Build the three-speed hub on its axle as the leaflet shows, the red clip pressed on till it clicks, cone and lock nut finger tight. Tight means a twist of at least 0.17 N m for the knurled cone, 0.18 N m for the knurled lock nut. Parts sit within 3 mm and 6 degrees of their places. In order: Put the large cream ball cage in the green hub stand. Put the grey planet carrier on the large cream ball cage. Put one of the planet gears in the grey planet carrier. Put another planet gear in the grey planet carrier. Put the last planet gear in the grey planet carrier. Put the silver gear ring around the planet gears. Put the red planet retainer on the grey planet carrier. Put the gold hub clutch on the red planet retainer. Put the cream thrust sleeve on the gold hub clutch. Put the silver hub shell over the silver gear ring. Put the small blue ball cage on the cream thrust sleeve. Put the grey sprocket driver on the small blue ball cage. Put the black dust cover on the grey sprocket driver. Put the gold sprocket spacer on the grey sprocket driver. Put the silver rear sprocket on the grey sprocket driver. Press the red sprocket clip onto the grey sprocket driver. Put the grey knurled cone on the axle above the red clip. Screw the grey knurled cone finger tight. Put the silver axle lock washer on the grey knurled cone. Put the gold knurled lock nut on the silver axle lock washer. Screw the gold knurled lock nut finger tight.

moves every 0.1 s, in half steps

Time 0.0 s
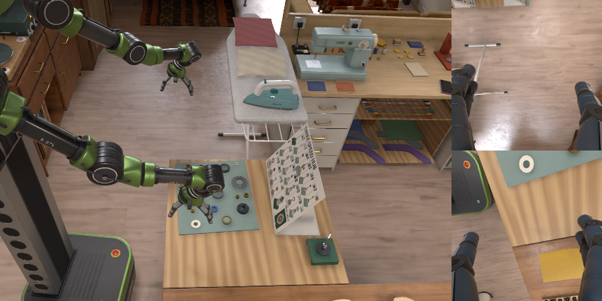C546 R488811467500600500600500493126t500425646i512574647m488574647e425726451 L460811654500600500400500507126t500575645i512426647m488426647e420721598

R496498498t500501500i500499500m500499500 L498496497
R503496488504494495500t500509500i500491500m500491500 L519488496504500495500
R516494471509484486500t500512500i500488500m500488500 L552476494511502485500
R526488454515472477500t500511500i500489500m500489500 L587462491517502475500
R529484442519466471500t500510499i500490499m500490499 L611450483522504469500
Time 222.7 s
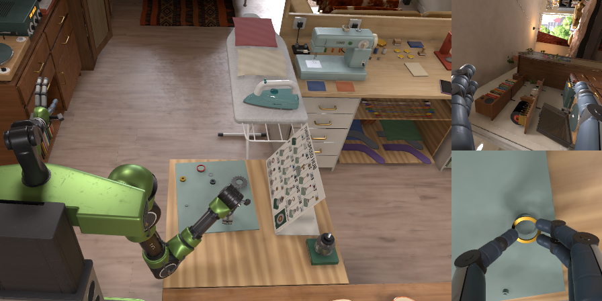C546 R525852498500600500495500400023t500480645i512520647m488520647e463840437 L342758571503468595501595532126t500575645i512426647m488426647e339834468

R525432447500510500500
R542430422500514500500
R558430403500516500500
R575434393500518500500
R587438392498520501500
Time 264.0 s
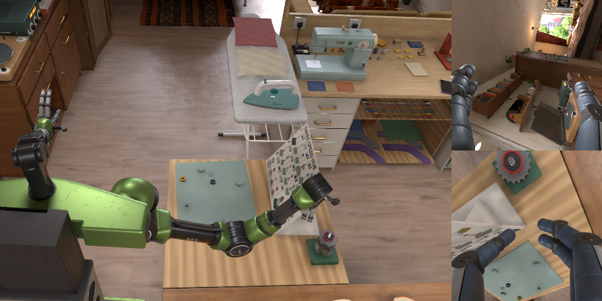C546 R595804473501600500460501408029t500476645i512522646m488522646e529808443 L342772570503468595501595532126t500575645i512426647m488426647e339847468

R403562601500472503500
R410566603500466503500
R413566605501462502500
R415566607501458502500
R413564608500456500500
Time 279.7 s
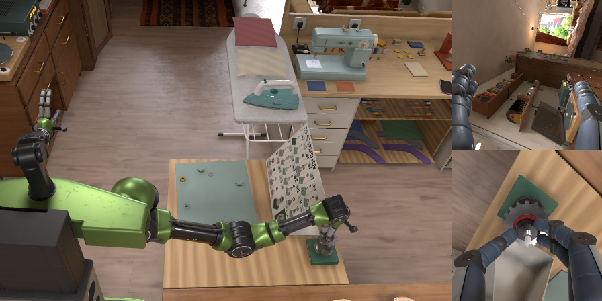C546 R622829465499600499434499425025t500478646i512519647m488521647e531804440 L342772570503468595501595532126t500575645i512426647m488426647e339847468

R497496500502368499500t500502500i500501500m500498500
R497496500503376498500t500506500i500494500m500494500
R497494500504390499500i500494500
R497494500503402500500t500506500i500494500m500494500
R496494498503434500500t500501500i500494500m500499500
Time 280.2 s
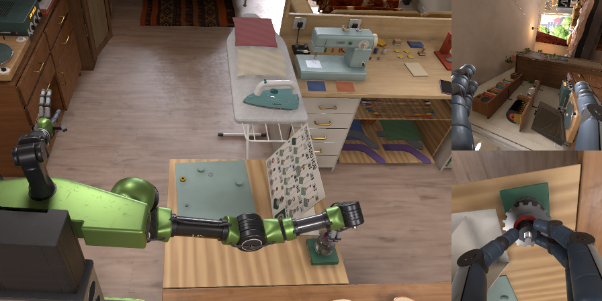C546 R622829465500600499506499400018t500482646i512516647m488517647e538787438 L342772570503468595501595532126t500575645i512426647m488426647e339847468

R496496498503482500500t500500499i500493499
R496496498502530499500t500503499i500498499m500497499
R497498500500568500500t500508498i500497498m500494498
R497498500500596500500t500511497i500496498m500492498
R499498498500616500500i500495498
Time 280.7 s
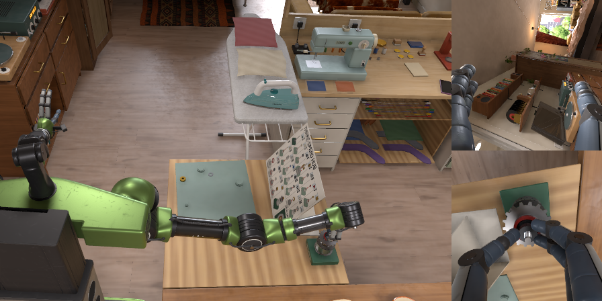C546 R622829465500600499493499400015t500483646i512514647m488516647e537791438 L342772570503468595501595532126t500575645i512426647m488426647e339847468

R498496497502628499500t500508497i500494498m500492497
R498496497502634499500t500508497
R498496497502636499500t500509497i500493498m500492497
R499496498502624499500t500506497i500496498m500495498
R497496500500586497500t500502500i500499500m500499500
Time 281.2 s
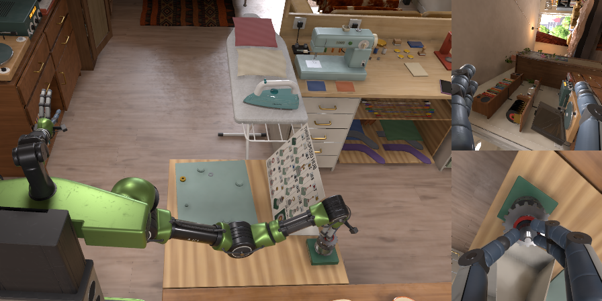C546 R622829465499600500421499439015t500483646i512514647m488515647e530806441 L342772570503468595501595532126t500575645i512426647m488426647e339847468

R497496500500534497500t500499500i500502500m500501500
R497496500499470498500t500498500i500503500m500502500
R497498500500420500500t500497500i500504500m500503500
R497498500500388500500t500495500i500507500m500506500
R497496500502372499500
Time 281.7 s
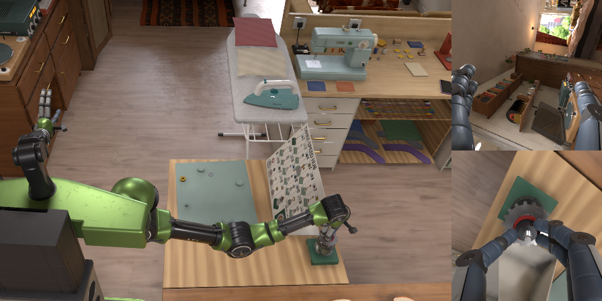C546 R622829465499600499429499429023t500479646i512519647m488519647e531805440 L342772570503468595501595532126t500575645i512426647m488426647e339847468

R497496500502368499500m500503499
R497494500502370499500t500507499i500494499m500493499
R497496500503384500500t500507499i500494499m500494499
R497496500503398500500i500494500m500495500
R497496500503416500500t500501500i500495500m500495500
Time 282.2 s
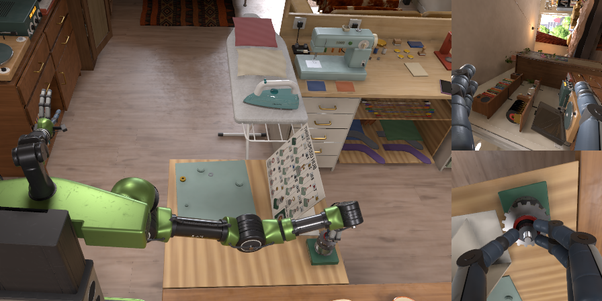C546 R622829465500600499502499400018t500482646i512517647m488517646e538789438 L342772570503468595501595532126t500575645i512426647m488426647e339847468

R497494500503464500500i500495500m500501500
R497496500502514499500i500494500
R497496500502554499500t500502499i500499499m500497499
R497498500500586500500t500506498i500497498m500493498
R496498498500608500500
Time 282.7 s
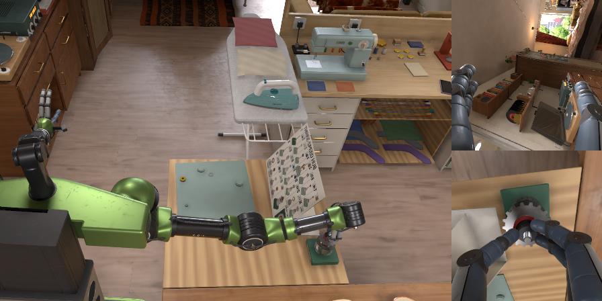C546 R622829465500600500505500400017t500482646i512514647m488518647e538790438 L342772570503468595501595532126t500575645i512426647m488426647e339847468

R496498498502624499500t500506498i500497499
R497496500502632499500t500506498i500496499m500494498
R497496500502636499500t500507497m500493498
R499496498502634499500t500507498m500494499
R499496498500602497500t500503499i500498499m500498499
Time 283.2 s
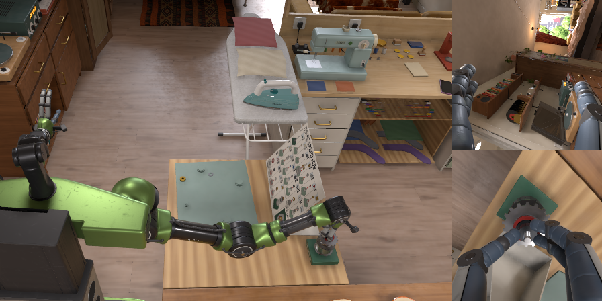C546 R622829465499600500425499434015t500483645i512513646m488516647e531805440 L342772570503468595501595532126t500575645i512426647m488426647e339847468

R498496501500558497500t500499500i500501500m500501500
R498496501500494497500t500498500i500502500m500502500
R497498500499438498500t500496500i500503500m500503500
R497498500500398500500t500495500i500504500m500504500
R497498500500376500500t500497500i500507499
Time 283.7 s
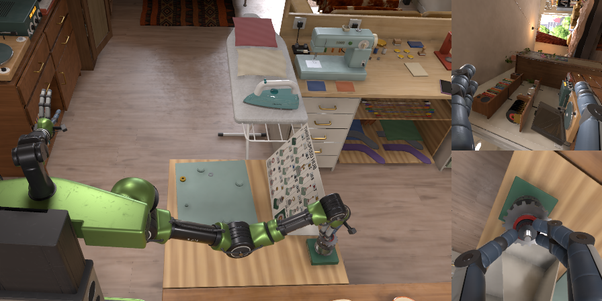C546 R622829465500600499425499434022t500479645i512517647m488519647e530806441 L342772570503468595501595532126t500575645i512426647m488426647e339847468

R499496498502368499500i500506500
R497496500502368499500t500502500i500497500m500497500
R499494498504378499500t500504500i500496500m500494499
R497494500503392500500t500504500i500495500m500494500
R497494500503406500500t500504500i500495500m500495500
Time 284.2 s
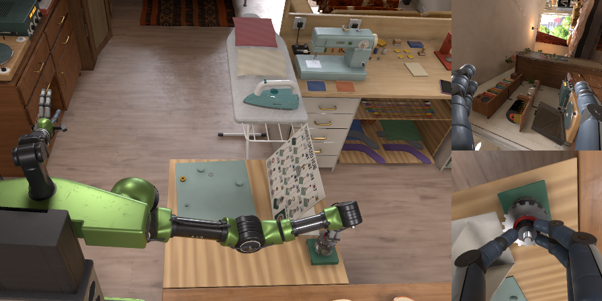C546 R622829465500600499497499400020t500481645i512517646m488517647e538790438 L342772570503468595501595532126t500575645i512426647m488426647e339847468

R496496501502444499500t500502500m500501500
R494496499502494499500t500499500i500495500m500501499
R496498498502540499500t500503499i500499499m500496498
R496498498500574500500t500506498i500496498m500493498
R496498498500600500500t500509497i500495497m500492498
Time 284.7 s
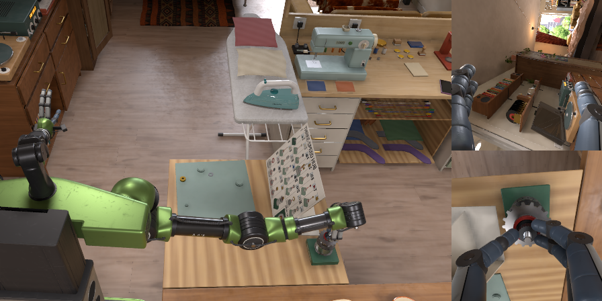C546 R622829465500600500503500400017t500482645i512514646m488517646e538788438 L342772570503468595501595532126t500575645i512426647m488426647e339847468

R497498500500618500500t500509497i500494498m500492498
R497496500502630499500t500509497m500491498
R497496500502636499500
R497496500502636499500m500491497
R499496498503620498500
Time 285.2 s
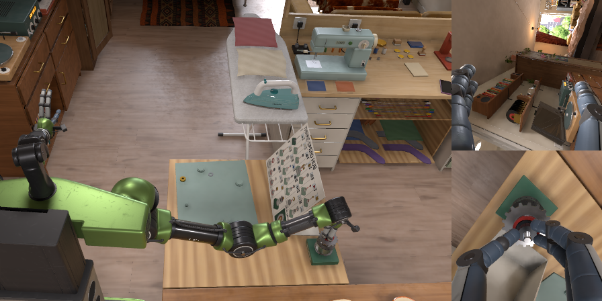C546 R622829465499600499430499429015t500482645i512513646m488516647e531805440 L342772570503468595501595532126t500575645i512426647m488426647e339847468

R498496501502582496500
hold
hold
hold
hold
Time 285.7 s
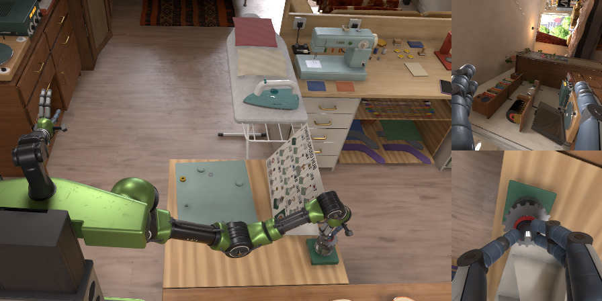C546 R622829465500600501409500458015t500483645i512514646m488516647e529808442 L342772570503468595501595532126t500575645i512426647m488426647e339847468

hold
R498498501500496500500t500505499i500497499m500495499
R498498501500486500500t500501500i500499500m500499500
R498498501498454501500t500499500i500501500m500501500
R498498501498418501500t500497500i500502500m500502500
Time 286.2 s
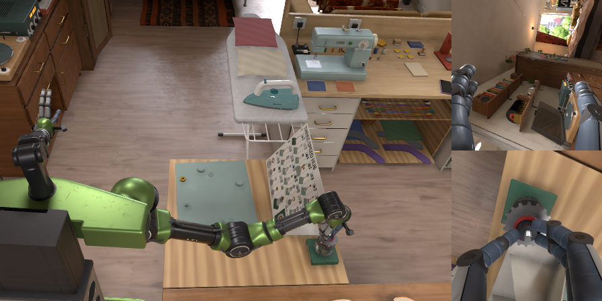C546 R622829465500600500414500449018t500481645i512516647m488517647e529808442 L342772570503468595501595532126t500575645i512426647m488426647e339847468

R498498501500388500500t500496500i500503500m500504500
R497498500502374499500t500496500i500503500m500504500
R499498498502370499500t500499499i500502499
R497496500502370499500t500504500i500495499m500494499
R497494500503382500500i500495500
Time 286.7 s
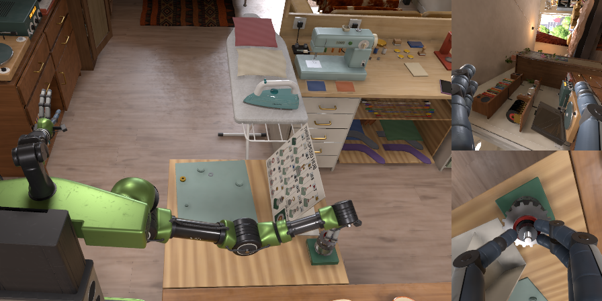C546 R622829465500600498478498402021t500480645i512517646m488518647e535798438 L342772570503468595501595532126t500575645i512426647m488426647e339847468

R497494500503394500500
R497494500503410500500t500499500i500501500m500498500
R497496500503452500500t500503499i500498499m500498499
R496496498502502499500t500506498i500496498m500495498
R496496498502546499500t500508497i500494498m500494498
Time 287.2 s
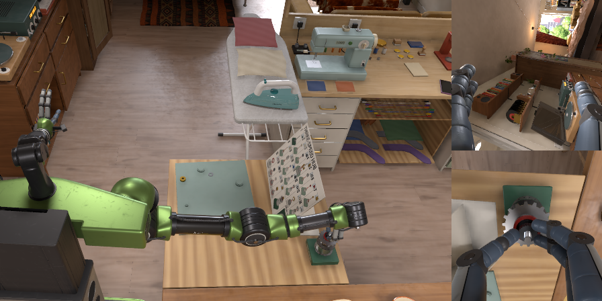C546 R622829465500600500516500401016t500482645i512514646m488516647e540781438 L342772570503468595501595532126t500575645i512426647m488426647e339847468

R499498498502578499500t500506498i500495498
R499496498500602500500i500496499
R498496497500620500500m500494498
R499496498502630499500
R499496498502634499500
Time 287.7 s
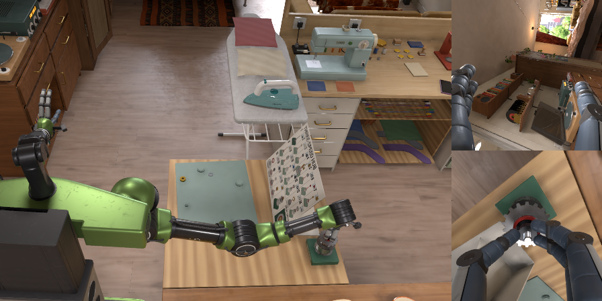C546 R622829465499600499449499414015t500483645i512514646m488516647e534800438 L342772570503468595501595532126t500575645i512426647m488426647e339847468

R499496498502636499500
R499496498500614497500t500503499i500498499m500497499
R497496500500572497500t500500499i500499500m500499500
R497496500500512497500t500498500i500501500m500501500
R497496500500452500500t500497500i500503500m500503500
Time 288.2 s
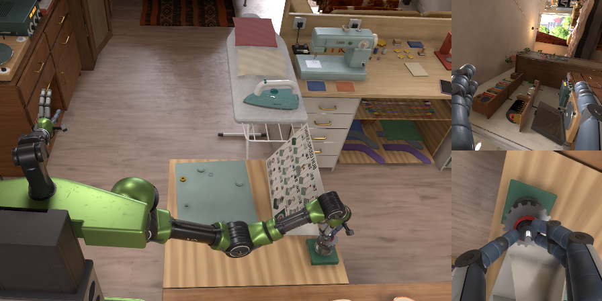C546 R622829465500600500413500451018t500481645i512515646m488517647e529808442 L342772571503468595501595532126t500575645i512426647m488426647e339847468

R497498500500408500500t500496501i500504500m500504500
R497498500500382500500t500496500i500504500
R497498500502372499500t500499500i500505500m500503500
R498496501502368499500t500499500
R497496500504374499500t500504500i500496500m500494499
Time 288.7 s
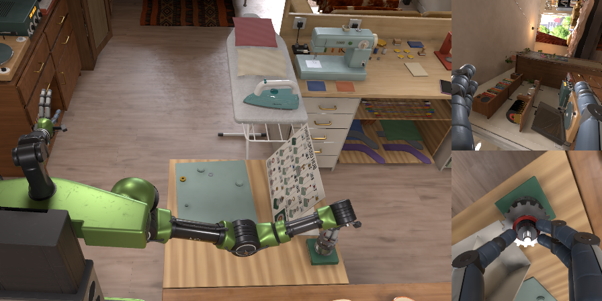C546 R622829465500600498470498405026t500478645i512521646m488521647e534799438 L342772570503468595501595532126t500575645i512426647m488426647e339847468

R497494500503388500500t500504501i500496501m500494500
R497496500503402500500i500496501m500494500
R497494500503428500500t500504500i500495500m500498500
R497496500503478500500t500499500i500494500m500500499
R496496498502524499500i500494499
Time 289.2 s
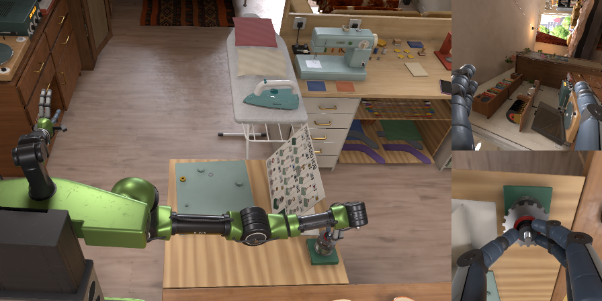C546 R622829465500600500518500402019t500481646i512515648m488517647e540781438 L342772570503468595501595532126t500575645i512426647m488426647e339847468

R496498498502562499500t500504499i500498499m500496499
R496498498500590500500t500508497i500495497m500493498
R497498500500612500500t500511496i500494497m500491497
R497496500500626500500t500511496i500493497m500490497
R497496500502632499500t500510497
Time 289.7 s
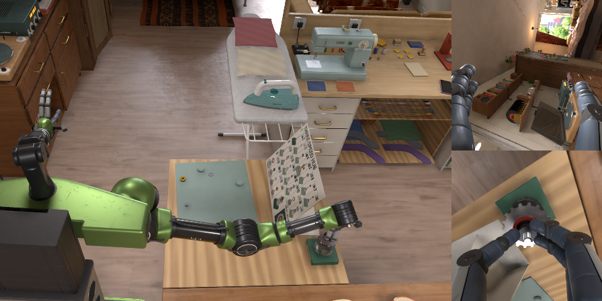C546 R622829465499600499457499410015t500483645i512513646m488516647e534798438 L342772570503468595501595532126t500575645i512426647m488426647e339847468

R497496500502636499500
R497496500502630496500t500507498i500495498m500493498
R498496501500594497500t500502499i500498499m500498499
R498496501500546497500t500499500i500501500m500501500
R498496501500482497500t500498500i500502500m500502500
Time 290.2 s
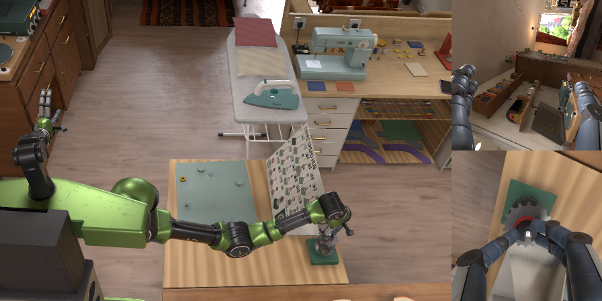C546 R622829465500600500412500453018t500482645i512514646m488518647e529808442 L342772570503468595501595532126t500575645i512426647m488426647e339847468

R498496501499430498500t500497500i500503500m500503500
R497498500500392500500t500496500i500504500m500504500
R497496500500376500500
R499496498502368499500t500499500
R497496500502370499500t500504500i500496500m500494500
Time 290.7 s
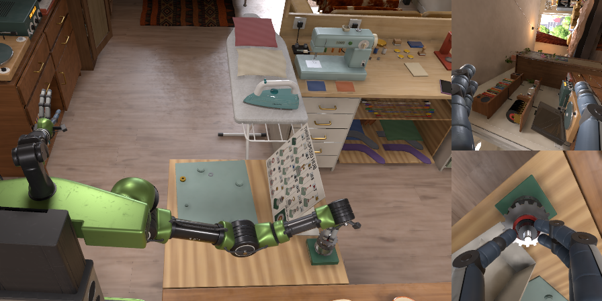C546 R622829465500600499462499408025t500478645i512518647m488522647e533801439 L342772570503468595501595532126t500575645i512426647m488426647e339847468

R497496500504382499500i500495500
R497496500503396500500t500505500i500495500
R497494500503410500500t500499500i500498500m500494499
R497494500503452500500t500502499i500498499m500498499
R496496498502502499500t500506498i500495498m500495498
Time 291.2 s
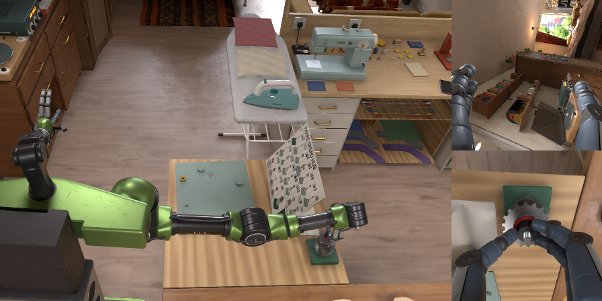C546 R622829465500600500520500402018t500481645i512515647m488516647e540781438 L342772570503468595501595532126t500575645i512426647m488426647e339847468

R496496498502544499500t500508497i500494498m500495498
R496498498500576500500t500507498i500495498m500494498
R496496498500602500500
R496496498500620500500
R497496500502630499500t500507498m500494498
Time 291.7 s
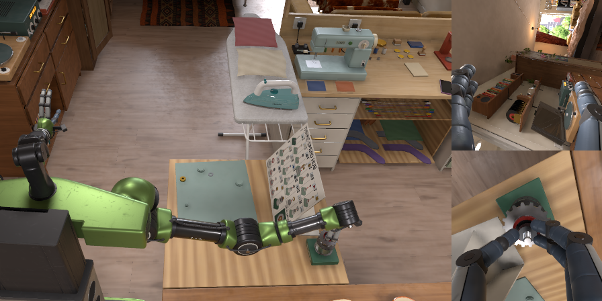C546 R622829465499600499465499406016t500482645i512514646m488516647e535797438 L342772570503468595501595532126t500575645i512426647m488426647e339847468

R497496500502634499500t500508497i500495498m500493497
R497496500502636499500t500509497i500494498
R499496498500614497500t500505499i500497499m500496499
Rt500499500i500500501m500500501
R498496501500514497500t500498500i500502500m500502500
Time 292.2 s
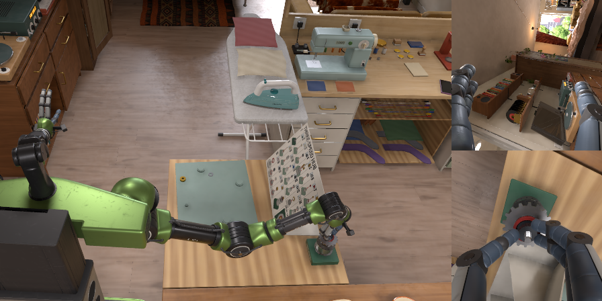C546 R622829465500600500412500453018t500481645i512515647m488517648e529808442 L342772570503468595501595532126t500575645i512426647m488426647e339847468

R498496501499454498500t500497500i500503500m500503500
R498498501500408500500t500496500i500504499m500504499
R497498500500382500500
R497496500502372499500t500499500i500503500
R497496500502368499500i500504500m500502500
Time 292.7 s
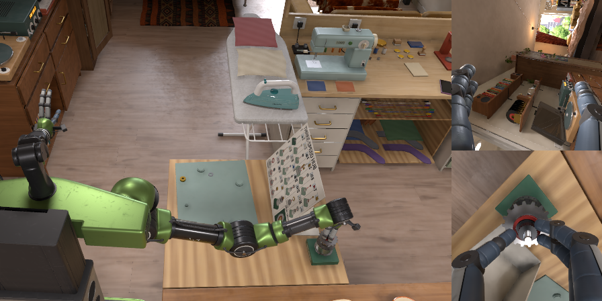C546 R622829465500600499454499411026t500477645i512519646m488521647e532802439 L342772570503468595501595532126t500575645i512426647m488426647e339847468

R497496500503374500500t500504500i500496500m500495500
R497496500503388500500t500504500
R497496500503402500500t500504500
R496496498503428500500t500504500i500495500m500495500
R496494498502476499500t500504500i500496500m500500499
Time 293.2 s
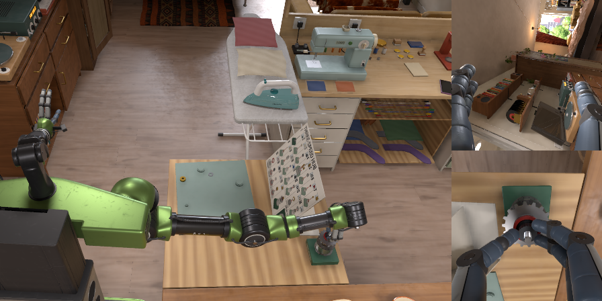C546 R622829465500600500519500402017t500482646i512515647m488516647e540783438 L342772570503468595501595532126t500575645i512426647m488426647e339847468

R496496498502524499500t500499500i500495500
R497498500502562499500t500503499i500498499m500496499
R499496498500592500500t500506497i500496498m500493498
R499498498500612500500t500508497m500492498
R497496500500626500500m500494498
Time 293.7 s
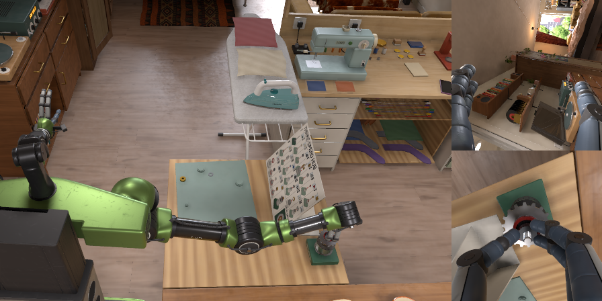C546 R622829465499600499473499404015t500483645i512513646m488516646e536795438 L342772570503468595501595532126t500575645i512426647m488426647e339847468

R497496500502632499500t500506498
R497496500502636499500t500507498m500494498
R499496498502630496500i500496498m500493498
R497496500502598496500t500509497i500495498m500492498
hold
